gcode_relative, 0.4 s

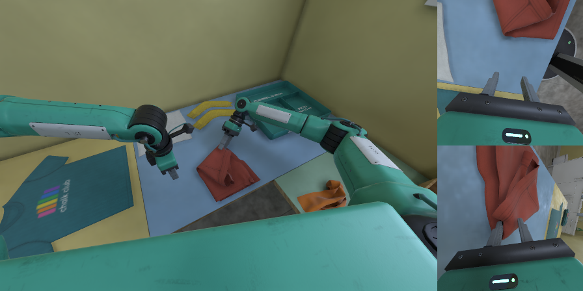R 542 -88 35, -51 53 -68, -47 49 73, 34. L 392 113 143, 0 0 -100, -95 -32 0, 50. Base. Head -8 52. Camera 130 -10 586, 61 -8 -79, -14 -99 0

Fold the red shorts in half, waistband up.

T1 G91 G1 X-0.4 Y1.8 Z-0.9 A-0.5 B0.1 C-0.1 S24.0
